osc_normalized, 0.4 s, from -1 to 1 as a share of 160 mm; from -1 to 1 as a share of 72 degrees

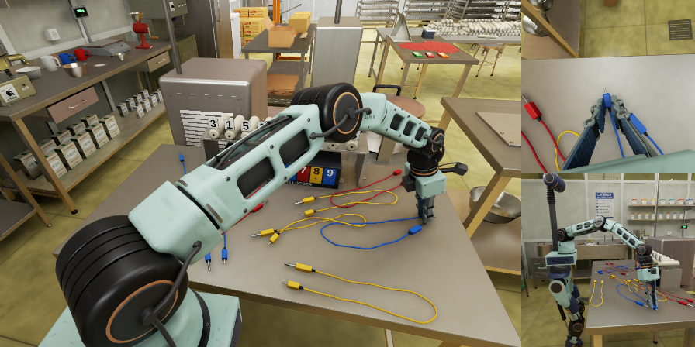R 514 -576 875, 7 -34 -94, -98 -18 0, 14. Base. Camera -110 -181 1465, 79 13 -60, 14 -99 -3

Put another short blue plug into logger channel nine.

[0.028, 0.183, 0.345, -0.001, -0.001, 0.113, 1.00, 0.000, 0.000, 0.000]
